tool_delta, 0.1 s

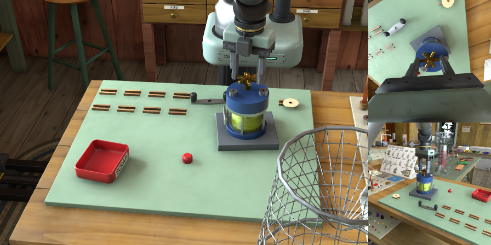R 130 678 1101, 0 100 0, 91 0 -41, 52. Base. Camera 855, -2 59 80, 100 3 0

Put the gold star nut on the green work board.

R500501498500500487490
